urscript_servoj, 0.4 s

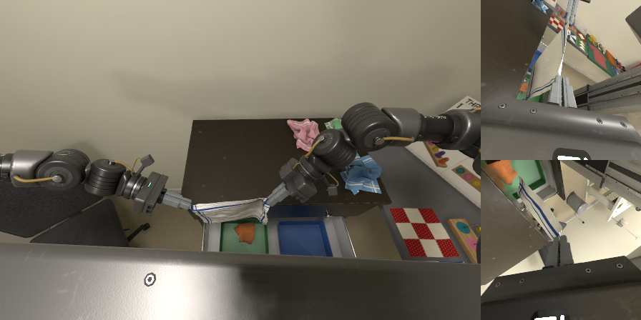R joints 79 40 -95 130 -49 9 93, 309 -77 559, -35 60 -72, -91 -5 41, 2. L joints 80 66 -123 132 -13 17 -110, 292 163 551, -14 -89 -43, -91 -5 41, 2. Torso joints 933. Base. Camera 120 3 1052, 54 2 -84, 4 -100 0
servoj([1.3716, 0.7015, -1.6609, 2.2756, -0.8466, 0.1596, 1.6267]) # right
rq_move(251) # right
servoj([1.4017, 1.1560, -2.1554, 2.3064, -0.2212, 0.2974, -1.9135]) # left
rq_move(251) # left
set_torso([0.933])
set_base([0.000, 0.000, 0.0000])

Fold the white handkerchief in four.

servoj([1.3891, 0.6521, -1.6981, 2.0786, -0.8432, 0.1258, 1.4111]) # right
rq_move(255) # right
servoj([1.3791, 1.0665, -2.1131, 2.0992, -0.1727, 0.3532, -2.0297]) # left
rq_move(255) # left
set_base([0.000, 0.000, 0.0001])
